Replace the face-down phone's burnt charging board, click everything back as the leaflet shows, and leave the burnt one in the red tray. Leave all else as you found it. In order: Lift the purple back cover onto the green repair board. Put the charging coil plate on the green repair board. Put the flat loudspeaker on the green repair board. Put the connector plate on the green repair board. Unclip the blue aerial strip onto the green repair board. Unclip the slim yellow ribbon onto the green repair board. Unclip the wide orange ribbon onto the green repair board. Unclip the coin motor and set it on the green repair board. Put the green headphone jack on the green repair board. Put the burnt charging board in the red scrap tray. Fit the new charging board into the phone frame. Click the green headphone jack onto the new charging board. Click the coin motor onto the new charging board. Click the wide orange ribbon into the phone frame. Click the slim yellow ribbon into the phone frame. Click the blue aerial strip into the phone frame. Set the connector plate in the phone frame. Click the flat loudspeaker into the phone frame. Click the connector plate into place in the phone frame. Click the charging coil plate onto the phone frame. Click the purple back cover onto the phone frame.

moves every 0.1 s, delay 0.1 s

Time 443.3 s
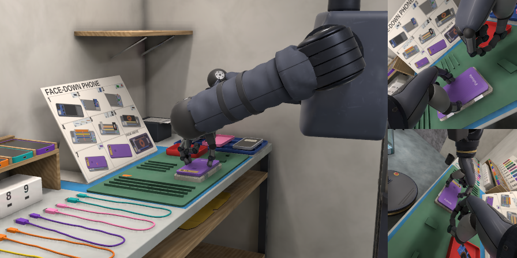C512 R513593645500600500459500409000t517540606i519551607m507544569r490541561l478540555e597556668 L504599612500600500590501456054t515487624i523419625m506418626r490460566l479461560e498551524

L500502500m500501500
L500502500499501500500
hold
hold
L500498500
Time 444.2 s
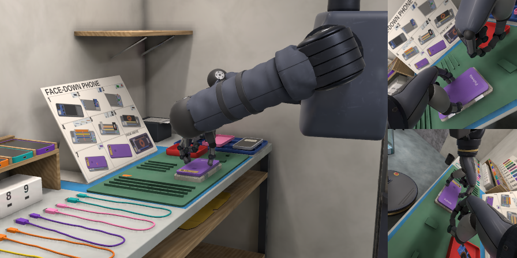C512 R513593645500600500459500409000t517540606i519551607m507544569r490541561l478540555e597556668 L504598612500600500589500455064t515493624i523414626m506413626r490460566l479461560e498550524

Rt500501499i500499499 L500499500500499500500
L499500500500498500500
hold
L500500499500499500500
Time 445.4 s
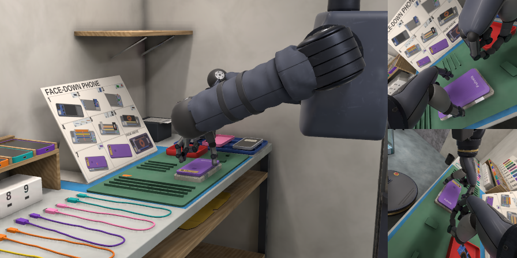C512 R513593645500600500459500409000t517539606i520551607m507544569r490541561l478540555e597556668 L503598612500600500592500460087t515504624i523402625m506402626r490460566l479461560e499551525

L500506500
L500506499
L500506499
L500505500
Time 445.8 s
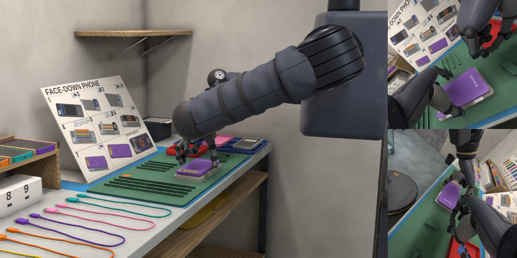C512 R513593645500600500459500409000t518539606i520551607m507544569r490541561l478540555e597556668 L503600612500600500592500460087t515504624i523402625m506402626r490460566l479461560e499551525

L500504500
hold
hold
Lt500496500i500504500m500504500
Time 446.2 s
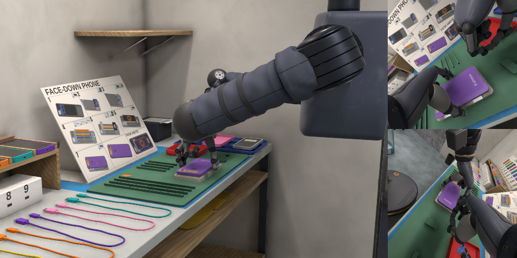C512 R513593645500600500459500409000t518539606i520551607m507544569r490541561l478540555e597556668 L503602612500600500592500460087t515504624i523402625m506402626r490460566l479461560e500552525

Lt500488500i500512500m500511500
Li500512500m500512500
Li500511500m500512500
Lt500495500i500500501m500500499
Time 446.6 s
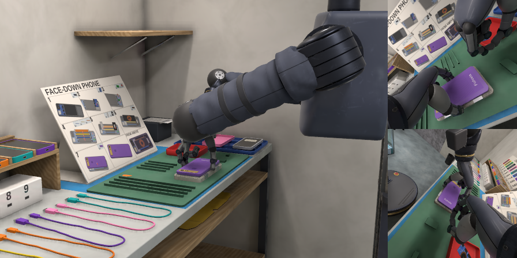C512 R513593645500600500459500409000t518539606i520551607m507544569r490541561l478540555e597556668 L503602612500600500592500460073t515499624i523411625m506411626r490460566l479461560e500552525

Lt501486501i500502500m500502499r500500497l500500498
Lt502477500i499506500m500506499l501500497
Li499509500m500508499r500500497
Lt501478499i499511500m500511499r500500497l501499497
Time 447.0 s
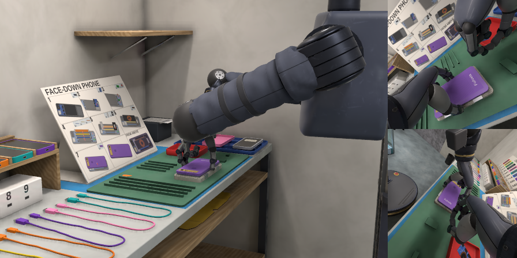C512 R513593645500600500459500409000t518539606i520551607m507544569r490541561l478540555e597556668 L503602612500600500592500460072t515497625i523410625m506410625r490460564l479461557e500552525

Lr500500497
Lr500500497l500500498
Lr500500497l500500498
hold
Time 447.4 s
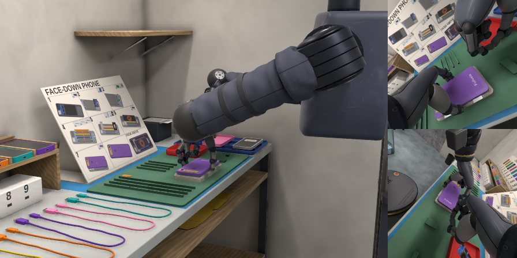C512 R513593645500600500459500409000t518539606i520551607m507544569r490541561l478540555e597556668 L503602612500600500592500460071t515497624i523411625m506410625r490460560l479460554e500552525

Lr500499497l500499498
hold
hold
L500499500r500499499l500499499
L500498500
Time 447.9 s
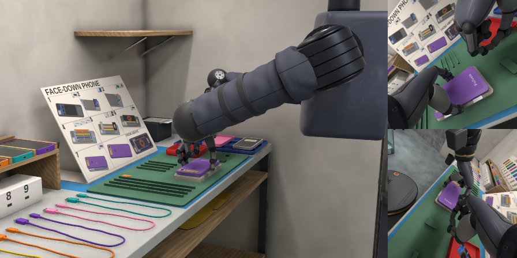C512 R513593645500600500459500409000t518539606i520551607m507544569r490541561l478540555e597556668 L503602612500600500592500460071t515497624i523411625m506410625r490459557l479459552e500552525

hold
L500499500r499499499
L500499500
hold
hold
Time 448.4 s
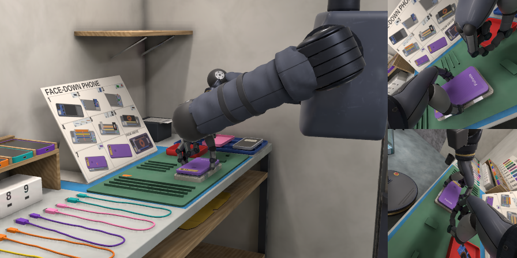C512 R513593645500600500459500409000t518539606i520551607m507544569r490541561l478540555e597556668 L503601612500600500592500460071t515497624i523411625m506410625r490458556l478458551e500552525

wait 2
L501501499e498497500
hold
L500502499
L500502500
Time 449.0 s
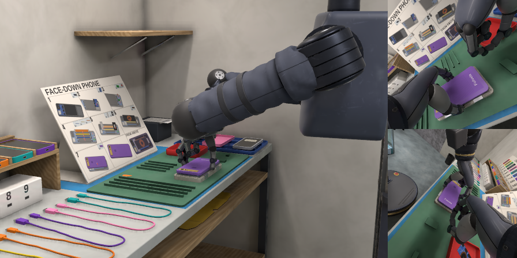C512 R513593645500600500459500409000t518539606i520551607m507544569r490541561l478540555e597556668 L503601612500600500592500460071t515497624i523411625m506410625r490458556l478458551e499551525

L500502500
hold
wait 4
L500499500
L500498500500501500500
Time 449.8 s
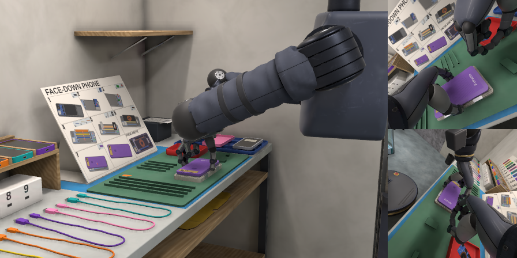C512 R513593645500600500459500409000t518539606i520551607m507544569r490541561l478540555e597556668 L503602612500600500592500460071t515497624i523411625m506410625r490458556l478458551e499552525

L501498500
L501499499500501500500
hold
L500501500
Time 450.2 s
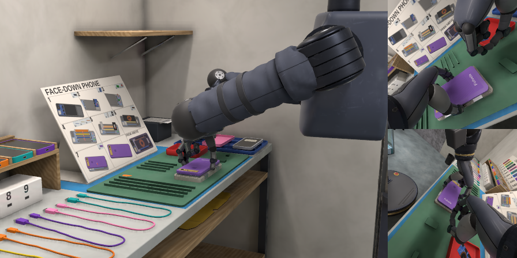C512 R513593645500600500459500409000t518539606i520551607m507544569r490541561l478540555e597556668 L504601612500600500591500459071t515497624i523410625m506410625r490458556l478458551e499551525

hold
L500501500
L500501500
hold
Ri499497499
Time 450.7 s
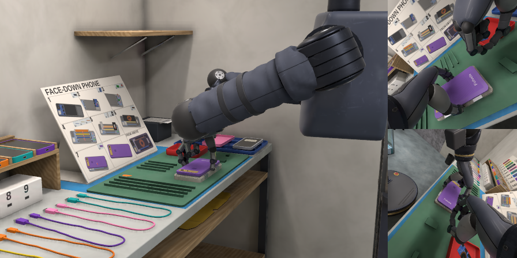C512 R513593645500600500459500409000t518539606i520551607m507544569r490541561l478540555e597556668 L504602612500600500591500459071t515497624i523411625m506410625r490458556l478458551e499552525

hold
Ri500498499
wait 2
Lt500489500i500505500m500505500
Lt499500500i500501500m500501500
Lt500501500i500499500m500499500
Lt500502500i500497500m500497500
Ri500499499 Lt500503500i500496500m500496500
Lt500504500i500495500m500495500r500501502l500501502
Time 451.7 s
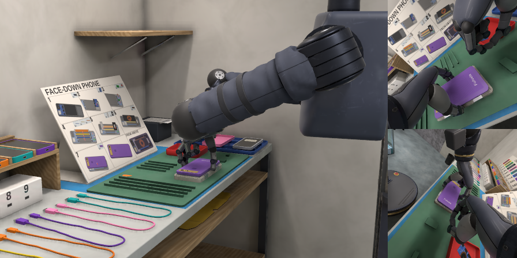C512 R513593645500600500459500409000t518539606i519551607m507544569r490541561l478540555e597556668 L504602612500600500591500459076t515499624i523409625m506409625r490458556l478458551e499552525

Lt500503500r501503503l500502504
Lt500501500r500501506l500501503
L500499500r500501504l501502503
L500498500r500500503l501502503
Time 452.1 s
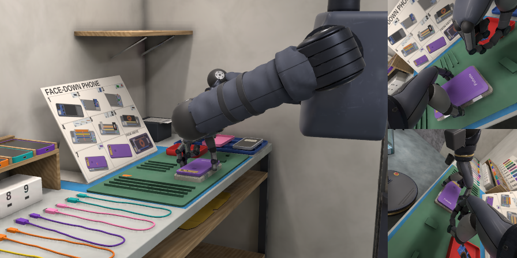C512 R513593645500600500459500409000t518539606i519551607m507544569r490541561l478540555e597556668 L504602612500600500591500459084t515503624i523404625m506404625r490460560l478460554e499552525

L500496500r500500502l501501503
L500492499r500500502
L501492499r500500502
Lr500500502l500500501
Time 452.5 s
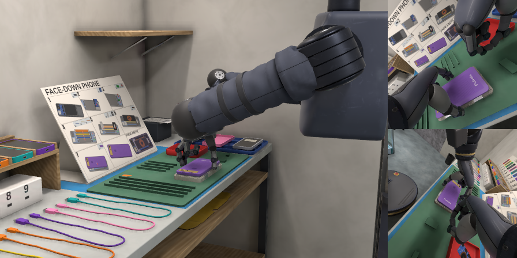C512 R513593645500600500459500409000t518539606i519551607m507544569r490541561l478540555e597556668 L504600612500600500591500459084t515503624i523404625m506404625r490460563l479461558e499551525

L500499500r500500502l500500501
Ll500500501
hold
L500499500t500496500i500502500m500502500
L500497500t500491501i500504501m500504500r500499498l500499499
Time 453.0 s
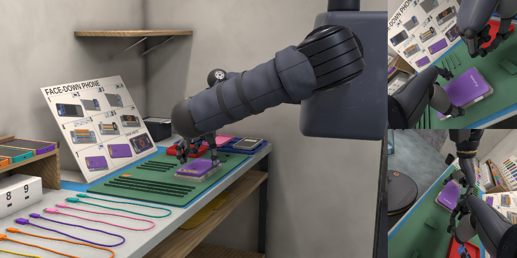C512 R513593645500600500459500409000t518539606i519551607m507544569r490541561l478540555e597556668 L504599612500600500591500459084t515503624i523404625m506404625r490460566l478461559e499551525

L500496500t500493500i500507500m500507500r500499500l500500501
Lt500489500i500511500m500512500r500500501
Rt500501499 Li500509499m500511500
Lt500497500i500504500m500505500
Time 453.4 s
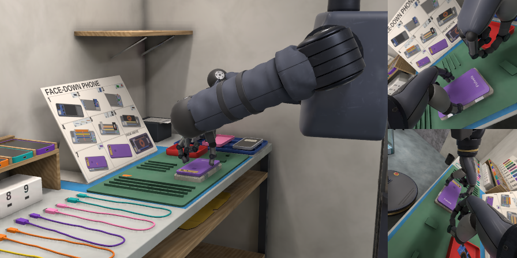C512 R513593645500600500459500409000t518539606i519551607m507544569r490541561l478540555e597556668 L504598612500600500591500459063t515492625i523414626m506414625r490460566l478461560e498550525

hold
Lt501488499i500506500m500506499r500500498l501499498
L500501499500499500500t500498500i500503500m500502500r500500499l501500500
Lt500492499i500505499m500505499l500500499
L500501500t499505500i500499500m500498501r500500501l500500501
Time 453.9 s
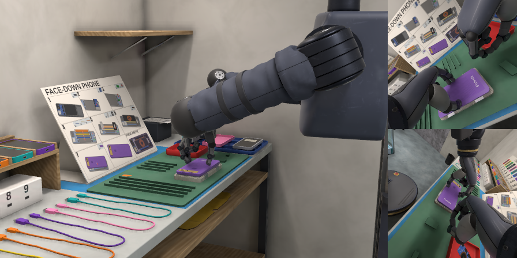C512 R513593645500600500459500409000t517539606i519551607m507544569r490541561l478540555e597556668 L504598612500600500592500460049t515484624i523420625m506421625r490460565l479461559e499550525

L500502500
L500503500
Rt500502500 L500503500m500499500
hold
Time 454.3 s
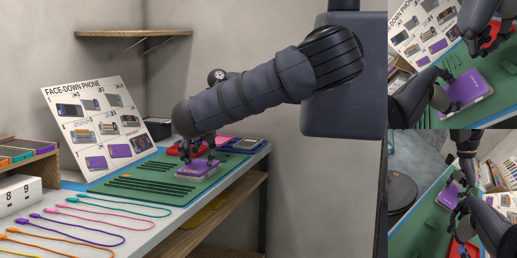C512 R513593645500600500459500409000t517539606i519551607m507544569r490541561l478540555e597556668 L503599612500600500592500460053t515487624i523419625m506419626r490460566l479461560e499551525

hold
L500505499m500499500
L500508499
L501512499t501500500
L500516499i501499500
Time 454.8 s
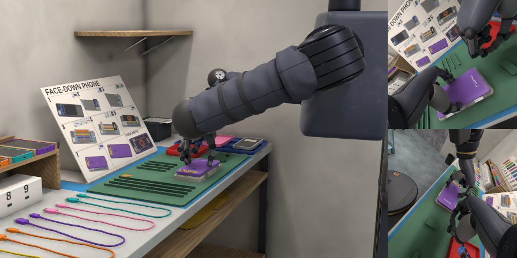C512 R513593645500600500459500409000t517539606i519551607m507544569r490541561l478540555e597556668 L503599612499600501592501460054t514488624i523419625m506419625r490460566l479461560e499551525

L500516499m500499501
Lm500498501
L500511500t501500501
L500507500
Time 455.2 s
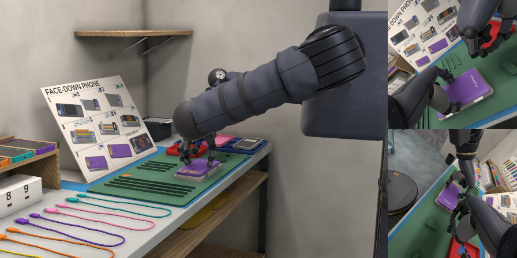C512 R513593644500600500459500409000t517539606i519551607m507544569r490541561l478540555e597556668 L503600612500600501592501460054t514488624i523419625m506419625r490460566l479461560e499551525

L500503499t502500501
L500501499
L500500500
hold
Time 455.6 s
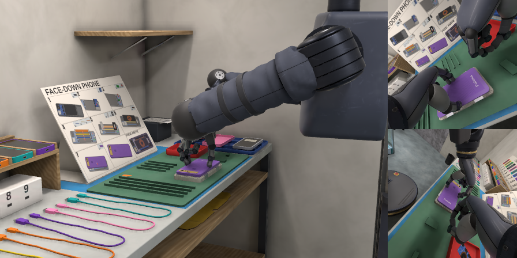C512 R513593645500600500459500409000t517539606i519551607m507544569r490541561l478540555e597556668 L504599612500600500592500460054t516488625i524418625m506418625r490460566l479461560e499551525

hold
Lt499500500i500501500
Lm501499501
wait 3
R502485501t501498503i500501504 L500494500e497494500
R504469503t502481516i497520517m500500502r500500502l500500502 L500487500t500504500i500496500m500495500
R507465505t498459518i495545518m500499504r500499504l500500503 L500480500t500513500i500487500m500488499
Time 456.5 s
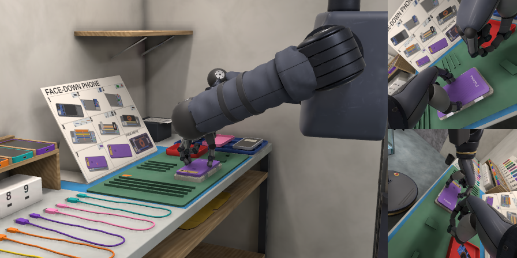C512 R513591645500600500459500409000t517539607i519552608m507544569r490541561l478540555e597555669 L504599612500600500592500460054t515488625i524419625m507418626r490460566l479461560e499551525

R509471504t498457512i497550509m499500505r500499505 L500478498t500520499i500480500m499481499
R508479504t498469502i499532499r500500502l500500502 L498477493t500520498i499481499m499481499
R504487502t499485498r500500501 L495478485e489489489
R501494501m500500501l501499502 L490479474i500496499m500495500e480479477
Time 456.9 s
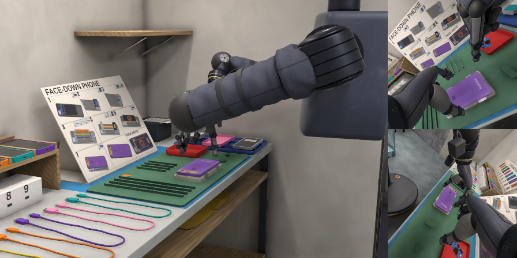C512 R516578647500600500459500409064t516494625i515603625m506543573r490540566l478540558e599549671 L503590611500600500592500460093t515507624i524398625m506399626r490460566l479461560e497547525

R500498500 L486481463e477478467
L485483458e481487462
L486486458e485492460
L487488462
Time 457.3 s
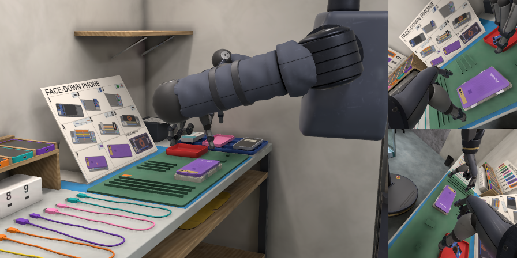C512 R517577647500600500459500409070t515488623i515603624m506543574r491540566l479539560e599549672 L498581597500600500592501460096t515512623i524394624m506394625r490460566l479461560e489540513

L488490466
L491494475
L494496484
hold
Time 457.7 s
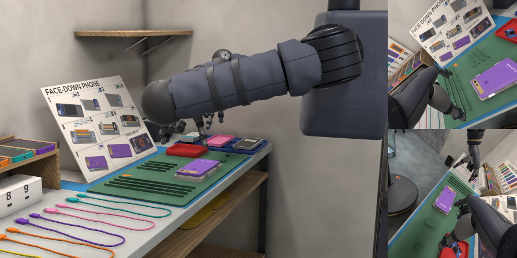C512 R517577647500600500459500409070t515488623i515603624m506543574r491540566l479539560e599548672 L493577583500600500592500460096t515512623i524394624m506394625r490460566l479461560e485538498

hold
L500500500
hold
hold
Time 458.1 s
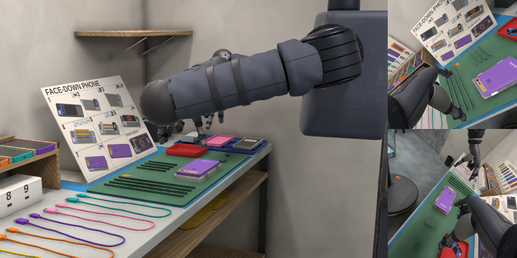C512 R517577647500600500459500409070t515488623i515603624m506543574r491540566l479539560e599548672 L493577581500600500592500460096t515512623i524394624m506394625r490460566l479461560e485538496

hold
hold
hold
hold
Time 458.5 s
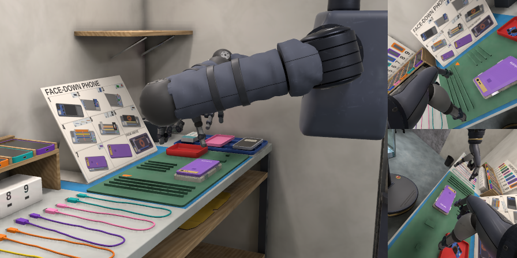C512 R517577647500600500459500409070t515488623i515603624m506543574r491540566l479539560e599548672 L493577581500600500592500460096t515512623i524394624m506394625r490460566l479461560e485538496

hold
hold
hold
hold
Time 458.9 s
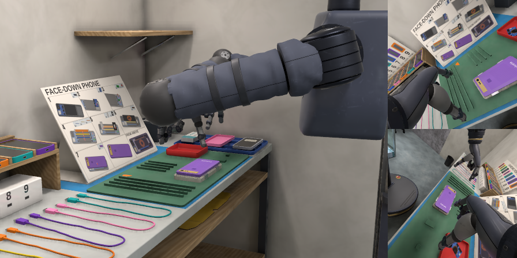C512 R517577647500600500459500409070t515488623i515603624m506543574r491540566l479539560e599548672 L493577581500600500592500460096t515512623i524394624m506394625r490460566l479461560e485538496

hold
hold
hold
hold
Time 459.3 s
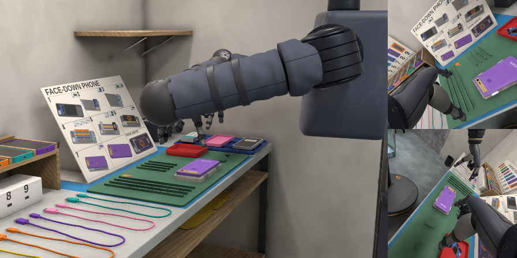C512 R517577647500600500459500409070t515488623i515603624m506543574r491540566l479539560e599548672 L493577581500600500592500460096t515512623i524394624m506394625r490460566l479461560e485538496

done
